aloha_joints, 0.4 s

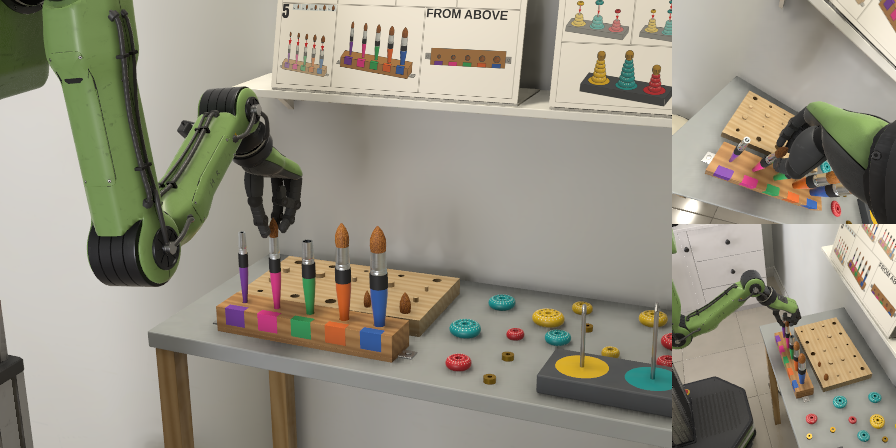R joints -5 7 124 -83 11, 432 -194 177, -2 0 -100, 99 -15 -2, 18, tips 15 31 124, 23 64 125, 6 63 125, -10 42 58. Torso joints 861. Base. Camera -969 -985 707, 85 42 -31, 43 -90 -3
[-0.094, 0.116, 2.165, -1.456, 0.196, 0.18, 0.015, 0.031, 0.124, 0.023, 0.064, 0.125, 0.006, 0.063, 0.125, -0.010, 0.042, 0.058, 0.861, 0.000, 0.000, 0.000]

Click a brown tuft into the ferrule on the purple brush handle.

[-0.005, 0.160, 2.187, -1.594, 0.279, 0.20, 0.015, 0.032, 0.124, 0.024, 0.064, 0.125, 0.006, 0.065, 0.125, -0.010, 0.041, 0.065, 0.861, 0.000, 0.000, 0.000]
